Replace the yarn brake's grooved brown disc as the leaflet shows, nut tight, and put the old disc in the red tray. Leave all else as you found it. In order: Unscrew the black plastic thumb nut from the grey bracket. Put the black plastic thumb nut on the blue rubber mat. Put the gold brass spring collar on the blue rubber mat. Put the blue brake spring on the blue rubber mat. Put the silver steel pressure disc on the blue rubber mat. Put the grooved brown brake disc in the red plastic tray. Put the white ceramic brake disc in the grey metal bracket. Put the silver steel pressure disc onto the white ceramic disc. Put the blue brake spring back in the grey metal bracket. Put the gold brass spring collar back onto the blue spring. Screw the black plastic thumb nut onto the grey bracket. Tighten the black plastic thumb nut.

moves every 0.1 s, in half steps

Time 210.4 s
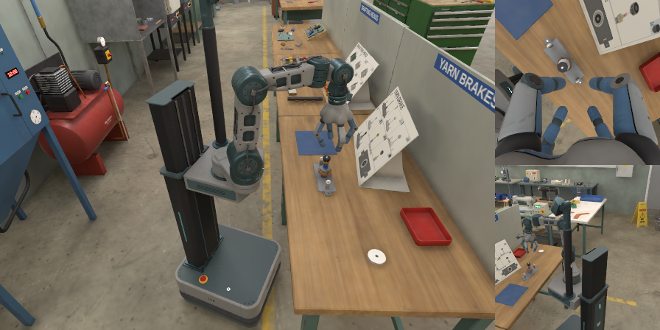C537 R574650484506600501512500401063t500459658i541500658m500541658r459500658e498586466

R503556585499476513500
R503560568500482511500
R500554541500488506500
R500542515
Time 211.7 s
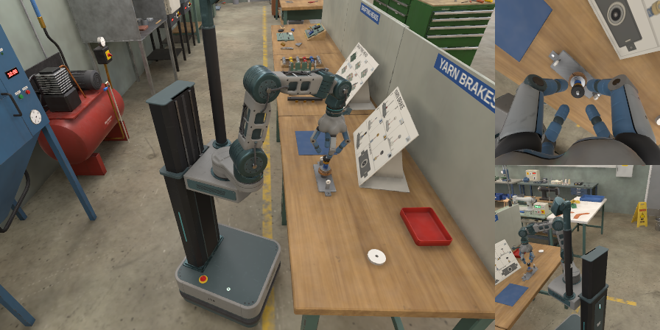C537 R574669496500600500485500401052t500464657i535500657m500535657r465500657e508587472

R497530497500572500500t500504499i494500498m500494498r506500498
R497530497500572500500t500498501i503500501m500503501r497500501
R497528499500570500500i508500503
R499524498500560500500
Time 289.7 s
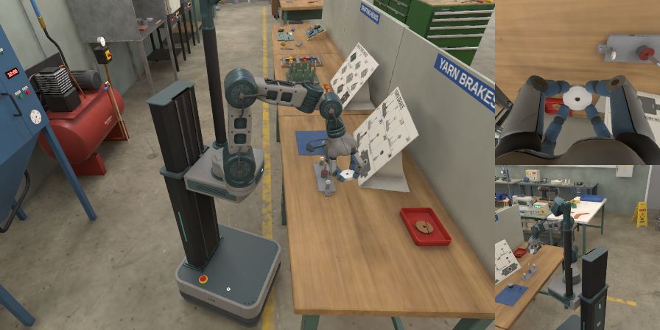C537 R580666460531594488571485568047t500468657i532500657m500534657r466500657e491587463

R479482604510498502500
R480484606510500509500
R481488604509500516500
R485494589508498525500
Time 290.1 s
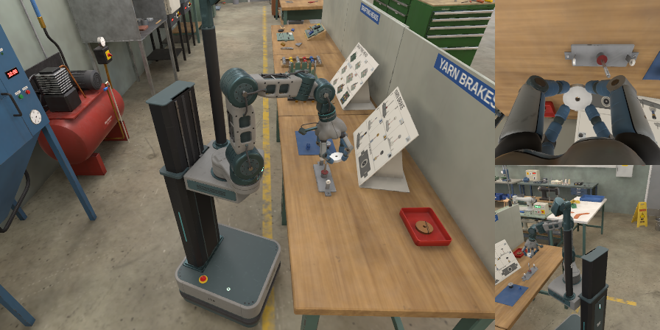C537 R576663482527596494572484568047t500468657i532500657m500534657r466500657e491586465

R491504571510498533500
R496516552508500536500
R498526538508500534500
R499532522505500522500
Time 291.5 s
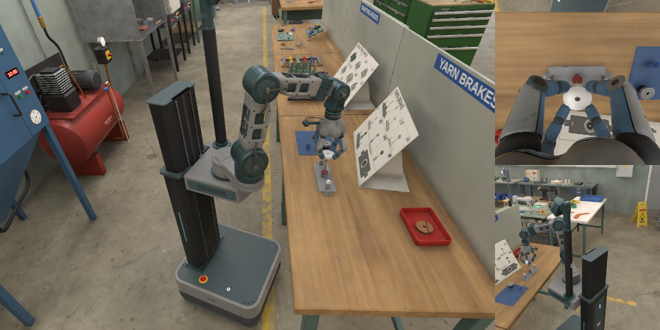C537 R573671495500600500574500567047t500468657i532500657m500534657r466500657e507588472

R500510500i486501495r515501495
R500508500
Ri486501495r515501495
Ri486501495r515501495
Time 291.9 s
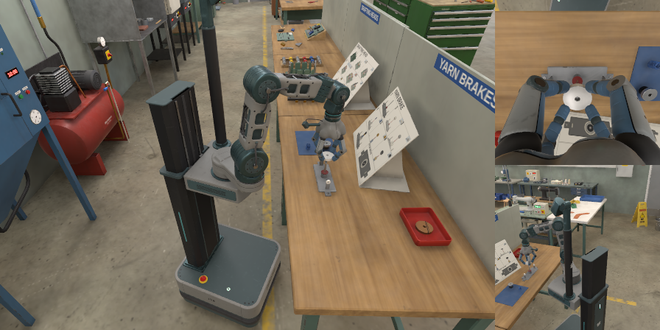C537 R573673495500600500574500567047t500468657i532500657m500534657r466500657e507588472

Ri486501495r515501495
Ri486501495r515501495
R500502500i486501495r515501495
R500514500i486501495r515501495
R500530500i486501495r515501495
R500548500i486501495r515501495e513510499
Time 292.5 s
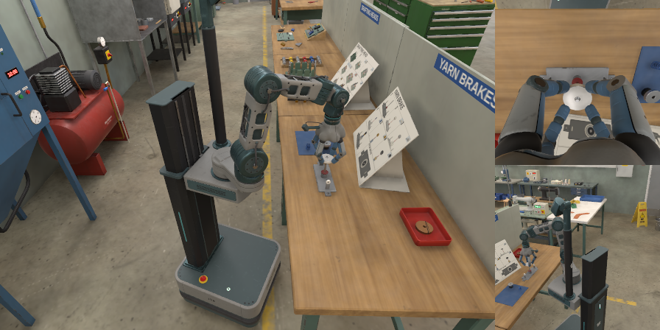C537 R573677495500600500574500567047t500468657i532500657m500534657r466500657e508588472

R500560500i486501495r515501495
R498560501i486501495r515501495
R500554500i486501495r515501494
R500540500i486501495r515501494
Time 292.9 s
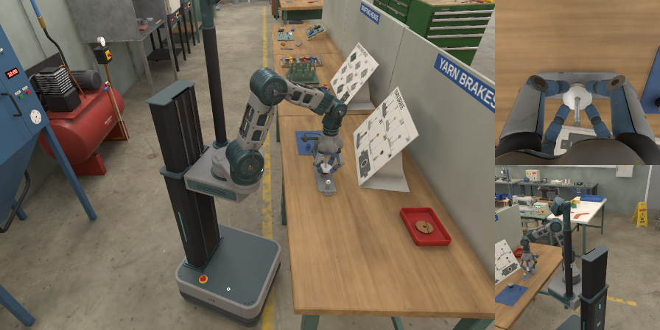C537 R573689495500600500574500567047t500468657i532500657m500534657r466500657e512590473

R500524500i486501495r515501494
R500512500i485501495r515501495
Ri485501495r515501495
Ri485501495r515501495
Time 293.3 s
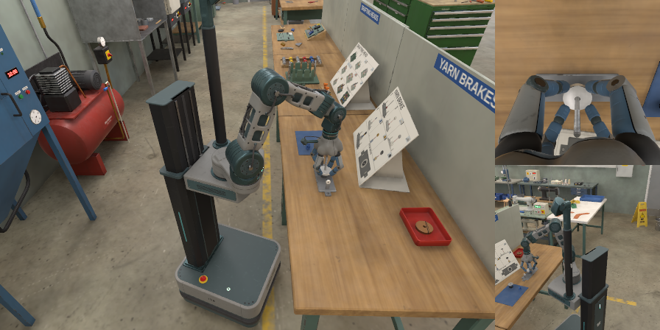C537 R573691495500600500574500567047t500468657i532500657m500534657r466500657e514591473

Ri485501495r515501495
Ri485501494r515501494
Rt500505499i493501498m500492498r508501498
Rt500499500i500500499m500499500r501500500
Rt500498500i502500500m500502500r498500500
Rt500496500i504500500m500504500r496500500
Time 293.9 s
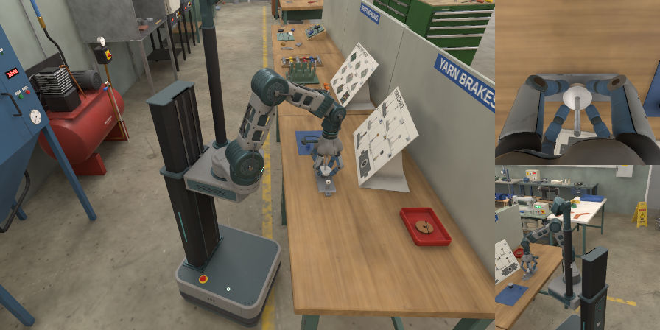C537 R573691495500600500574500567051t500466657i534500657m500536657r464500657e514591473

Rt500493500i507500500m500507500r493500500
Rt500493500i507500500m500507500r493500500
Rm500503500r497500500
hold
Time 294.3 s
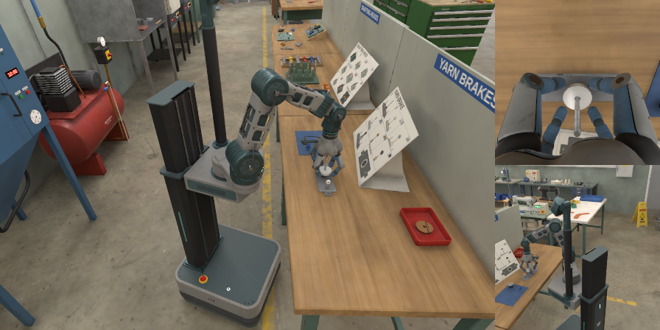C537 R573691495500600500574500567064t500459657i541500657m500542657r458500657e514591473

R500490500
R500470500
R500446500
R500426500
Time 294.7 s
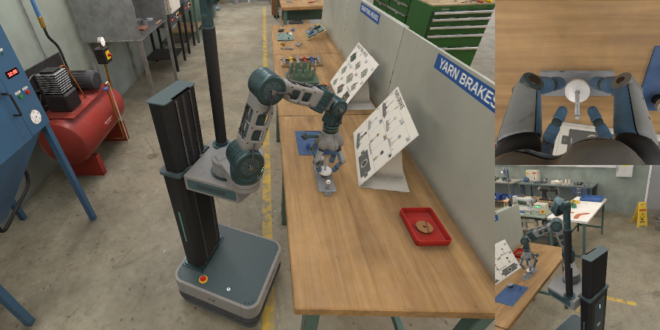C537 R573683495500600500574500567064t500458657i542500657m500541657r459500657e511590472

R500416504499500498500
R503414512500500496500
R506430530501500487500
R513462555503500475500
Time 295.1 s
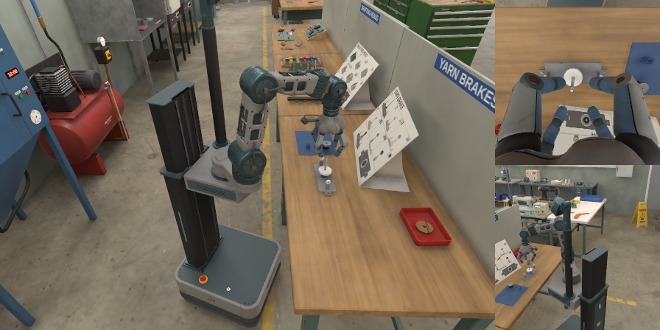C537 R574668499508600501574494567064t500458657i542500657m500541657r459500657e505587471

R516488578504500468500
R518500588505500465500
R520506594506500469500
R522512599507498482500
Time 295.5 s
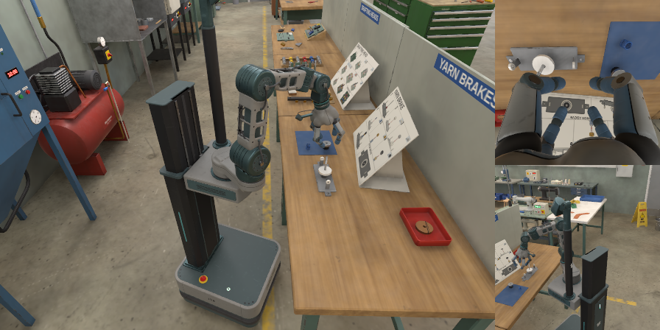C537 R578668518529596505570475567064t500458657i542500657m500541657r459500657e503587473

R526520602504498500500
R529524599501500517500
R528526592496500528500
R525528585492498534500
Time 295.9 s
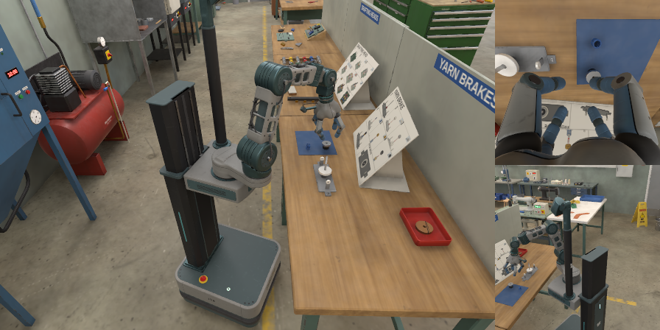C537 R583673538516599504573486567064t500458657i542500657m500541657r459500657e518590488

R522540573493498531500
R517560556495500524500e575546564
R510564533498500516500
R503554512
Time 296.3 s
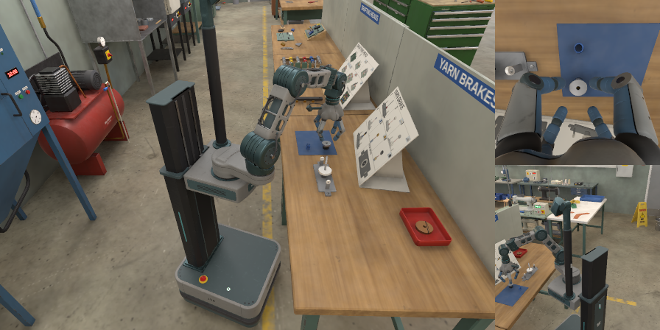C537 R586684549500600500574500568064t500458657i542500657m500541657r459500657e534598502

R502534504
hold
R499502498
R499500498500500500500
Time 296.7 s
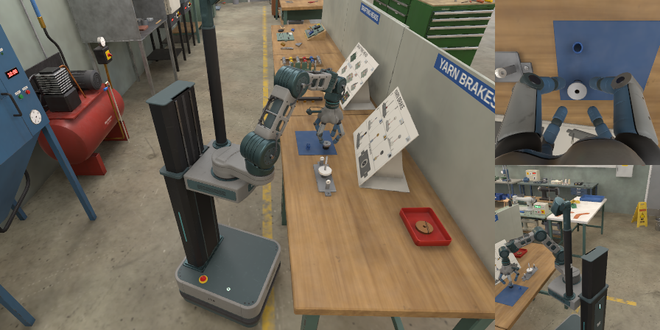C537 R586687549500600500574500568064t500458657i542500657m500541657r459500657e535599503

hold
R500502500t500505500i496500500m500495500r505500500
R502516499
R501530497i496500500
R499532498i497500499m500497499r503500499
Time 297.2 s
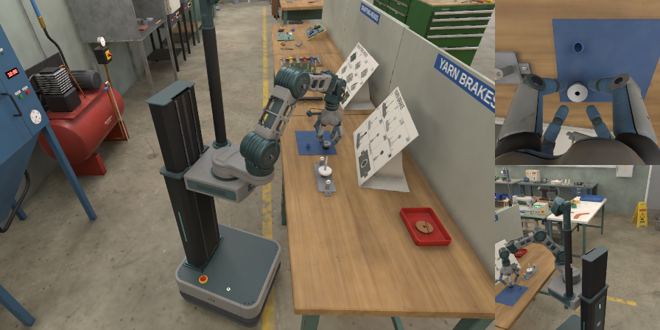C537 R586690548500600500574500568055t500463657i538500657m500537657r463500657e536600504

R498524501t500505499i492500498m500492498r508500498
R500514500t500502499i497500499m500497499r503500499
Rt500505498i493500498m500492498r507500498
Rt500498501i503500502m500504502r496500502
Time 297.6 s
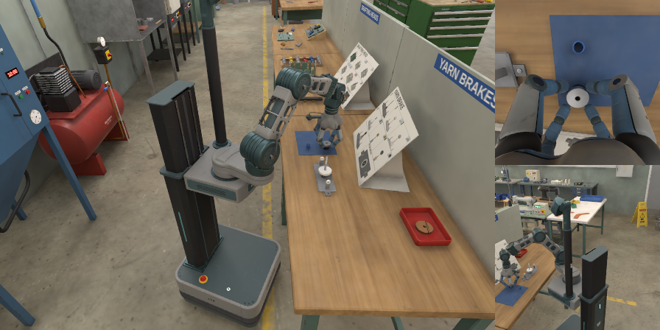C537 R586694548500600500574500568047t500466656i533500656m500532656r468500656e536601504

hold
Ri504500502m500506502r495500502
Rt500504500i496500500m500496500r504500500
Rt500505500i495500500r505500500
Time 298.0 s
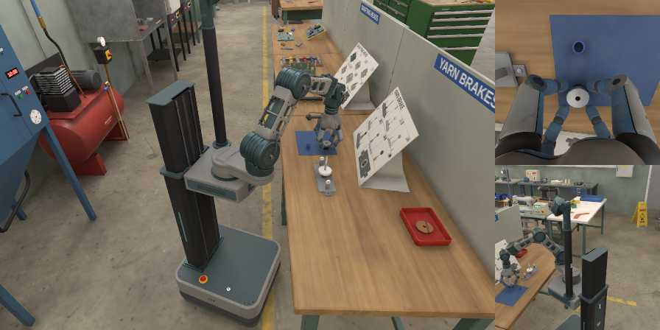C537 R586694548500600500574500568051t500465657i535500658m500535658r465500658e536601504

Rt500505500i495500500r505500500
Rt500505500i495500500m500495500r505500500
Rt500505500i495500500m500496500r505500500
Rt500505500i495500500m500496500r505500500
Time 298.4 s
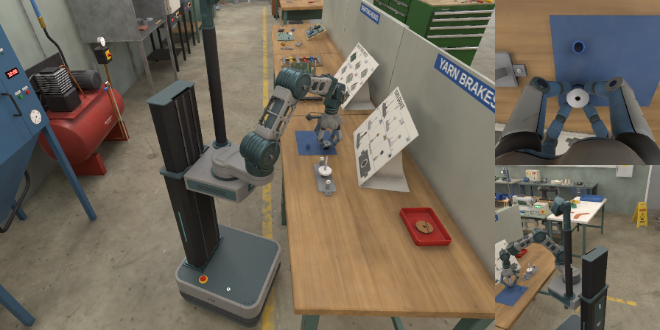C537 R586694548500600500574500568038t500472658i529500658m500529658r472500658e536601504

Rt500499500i501500500m500501500r505500500
Rt500503498i495500498m500495498r505500498
Rt500507497i489500496m500490496r509500496
Ri488500495m500489496
R500488500i489500496
R500466500
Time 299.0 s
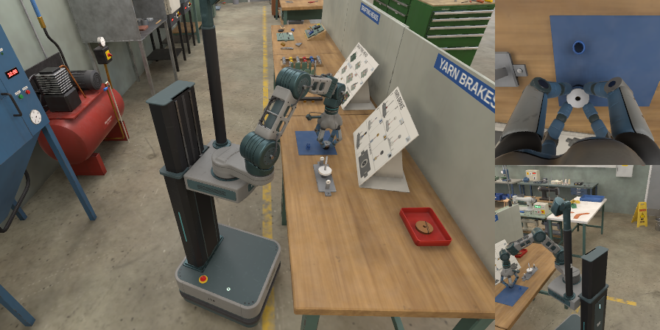C537 R586693548500600500574500568036t500473657i528500657m500528657r473500657e536601504

R496444491500500496500r509500496
R491428473503500488500
R485426450506500478500i489500496m500489496r510500496
R479434429507500469500t500508497i487500495m500488495r511500495
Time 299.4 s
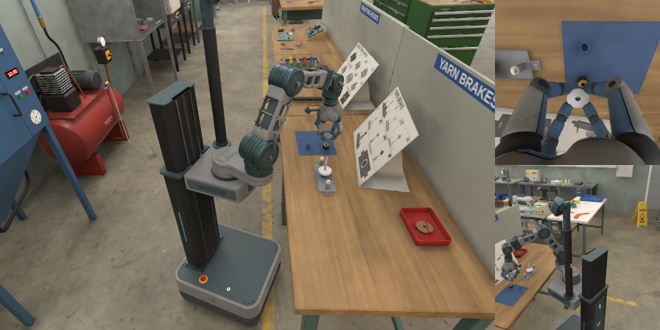C537 R585680543509600503573492568036t500473657i528500657m500528657r473500657e527594496

R475444415507500465500i486500494m500487495r513500495
R473448405506502467500
R473452401500502480500
R474458398494500496500
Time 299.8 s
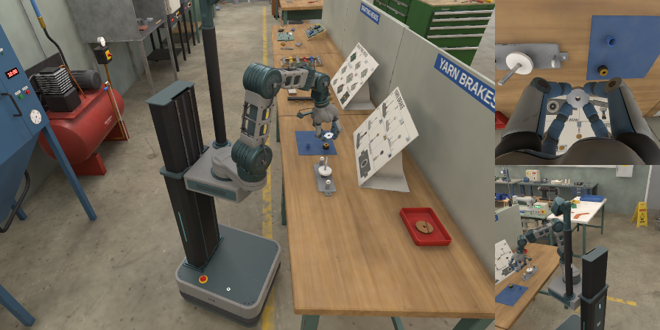C537 R580669524530595506570473566036t500473657i528500657m500527657r474500657e506587477

R475470400493500514500
R479484403493500529500
R482498410494500537500
R486510419495500539500
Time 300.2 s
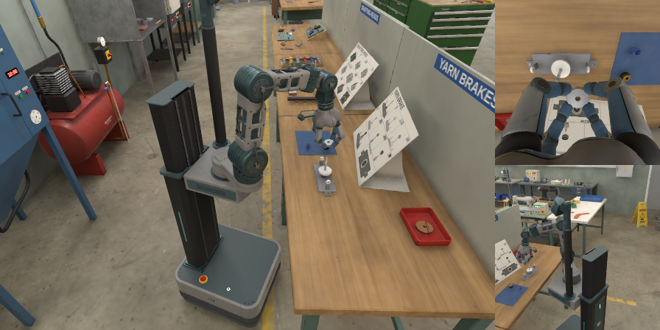C537 R575665504515599502573487568035t500473657i528500657m500527657r474500657e502587471

R489520437495502530500
R494530466497500519500
R497528488
R499516498
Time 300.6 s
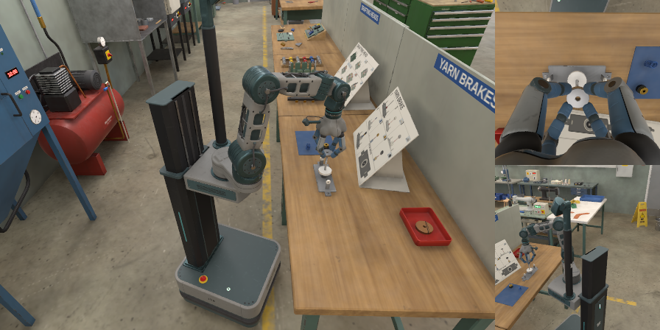C537 R573670495500600500573500568035t500473657i528500657m500527657r474500657e507588471

hold
hold
hold
R502500499
R501502497
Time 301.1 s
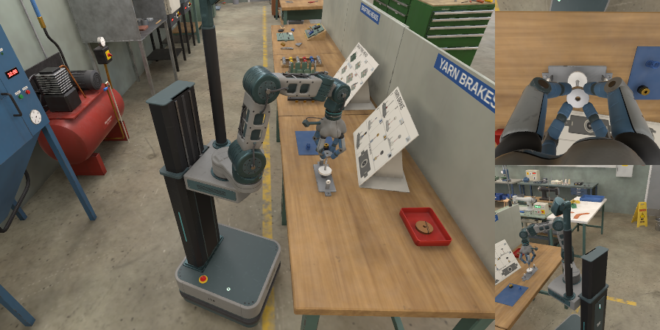C537 R573671495500600500574500568035t500473657i528500657m500527657r474500657e507588471

R501506497
R500510500
R500510500
R500508500
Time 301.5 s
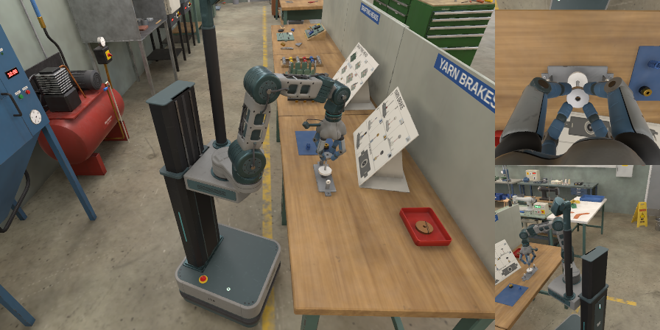C537 R573673495500600500574500568035t500473657i528500657m500527657r474500657e508588471

R500504500
hold
R500500500
hold
Ri486500494m501487495r513500494
R500510500m501487495
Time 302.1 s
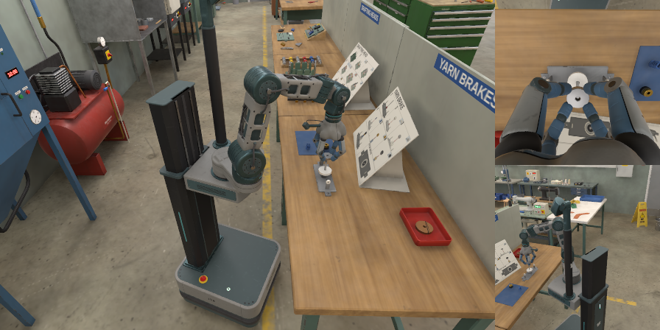C537 R573673495500600500574500568035t500473657i528500657m500527657r474500657e508588471

R500530500m501487495
R500550500m501487495
R500564500m501487495
R500560500m501487495
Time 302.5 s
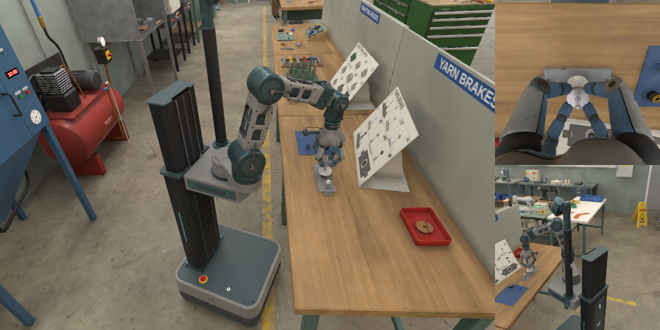C537 R573683495500600500574500568035t500473657i528500657m500527657r474500657e511589472

R500544500m501487495
R500524500m502487495
Rm502487495
Rm502487495
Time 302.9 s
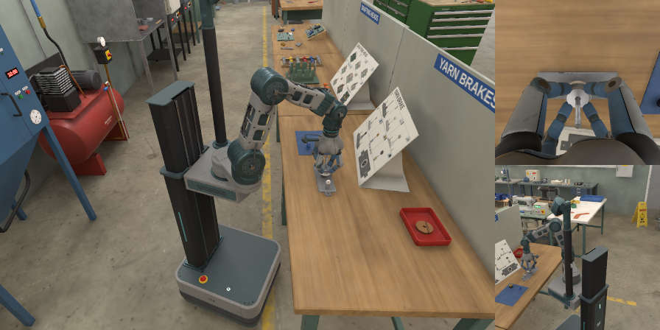C537 R573689495500600500574500568035t500473657i528500657m500527657r474500657e513590473

R500500500m502487495
Rm502487495
Rt500506498i489500496m501490496r509500496
Rt500502499i496500499m500497499r503500499
Rt500499500i501500500m500501500r499500500
Rt500497500i503500500m500503500r497500500
Rt500495500i505500500m500505500r495500500
Rt500493500i507500500m500507500r492500500
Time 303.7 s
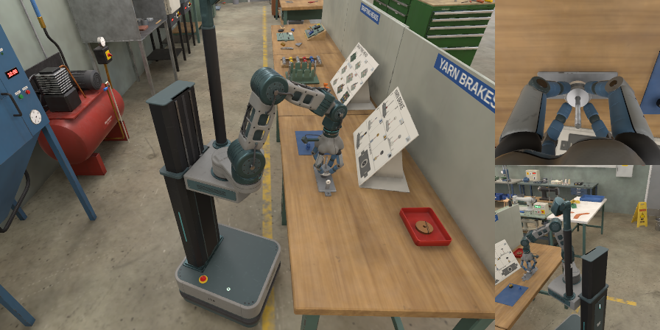C537 R573689495500600500574500568042t500470657i531500658m500530657r471500657e513590473

Ri505500500m500505500r494500500
Rt500497500
R500496500
R500478500
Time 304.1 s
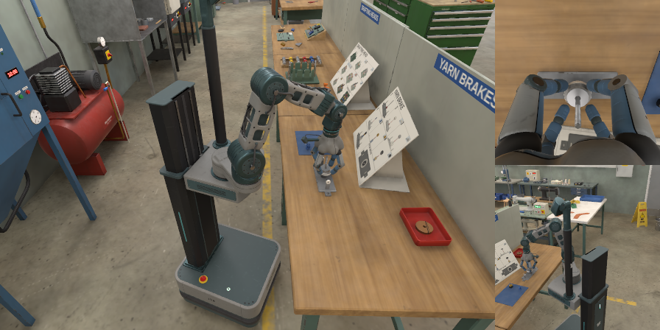C537 R573689495500600500574500568052t500464657i536500658m500535657r465500657e513590473

R500454500
R499430498
R499414503
R495418524501500491500
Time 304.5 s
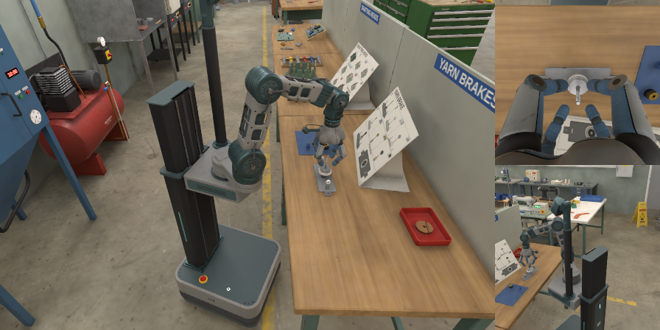C537 R573676495501600500574499568052t500464657i536500658m500535657r465500657e508588472

R490436550502500480500
R485464572505500470500
R483488588505500465500
R482506601507500469500
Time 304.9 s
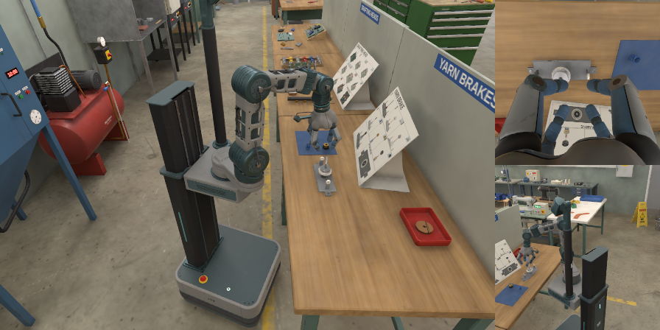C537 R571667509520598503572483567052t500464657i536500658m500535657r465500657e499586470

R481512610508500477500
R485520613505500496500
R484526611502498514500
R489530607495498530500e570518588
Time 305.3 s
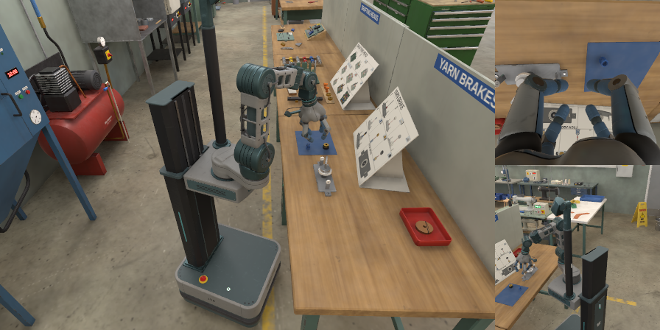C537 R567671532525597506571478567052t500464657i536500658m500535657r465500657e505587477

R490534595493500535500
R491552576492500534500
R496568558494500526500
R498564531
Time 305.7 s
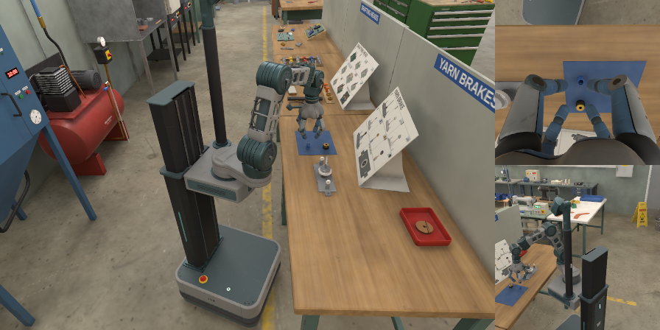C537 R565681549502600500574499567052t500464657i536500658m500535657r465500657e520592496

R498548510
R497526499503498501500
hold
hold
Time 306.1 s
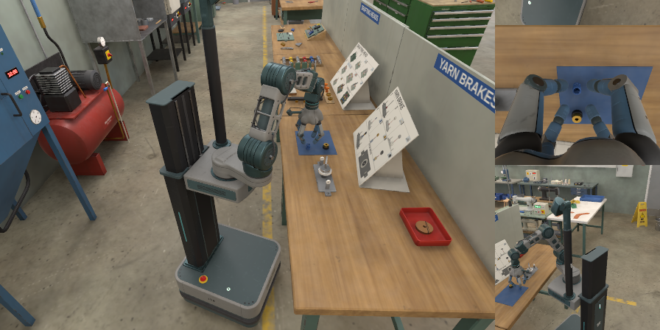C537 R565688550500600500574500568052t500464657i536500658m500535657r465500657e523594499

hold
R503522497t500505500i494500500m500494500r505500500
R504544498t500501500i497500500m500498500r502500500
R504550498t500504499i492500498m500493498r507500498
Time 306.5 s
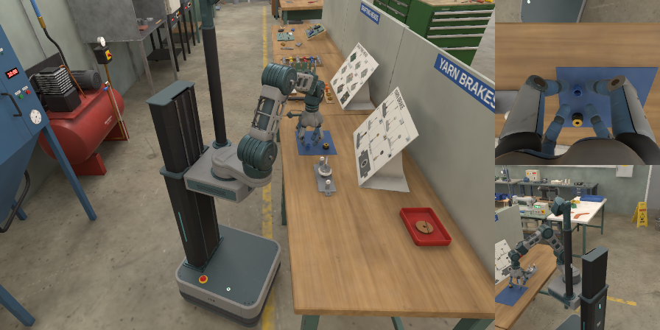C537 R565692550500600500574500568046t500467657i533500658m500532657r467500657e524595500

R500540500t500505500i495500500m500495500r504500500
R499524498t500504500
Rt500503501i497500501r502500501
Rt500504500i497500500m500497500r503500500
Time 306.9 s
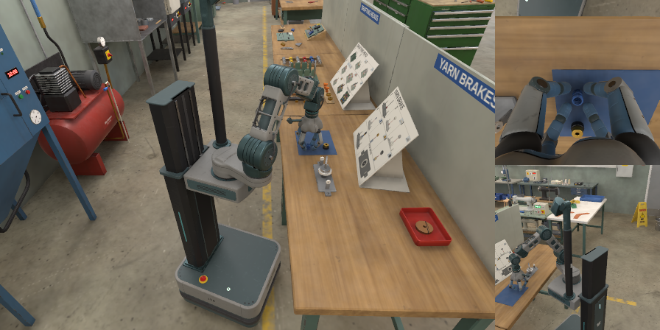C537 R565698550500600500574500568037t500471657i528500658m500528657r471500657e525597501

Rt500502499i497500499
Rt500505498i492500497m500492497r508500497
Rt500504500i495500500m500496500r504500500
Rt500502501i497500501m500497501r503500501
Rt500502502i499500502m500499502r501500502
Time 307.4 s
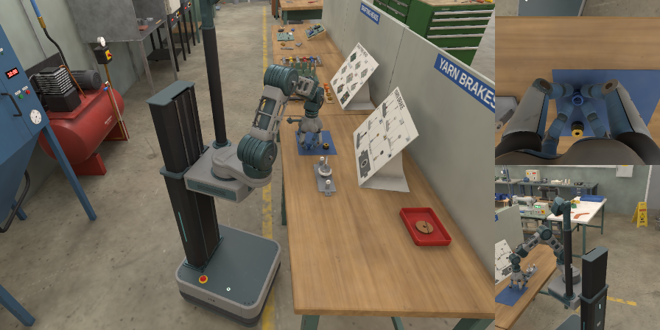C537 R565698550500600500574500568027t500476657i522500657m500522657r477500657e525597501

Rt500504501i497500501m500497501r503500501
Rt500505500i495500500m500495500r504500500
Rt500506500i494500500m500495500r505500500
Rt500506500i494500500m500495500r505500500
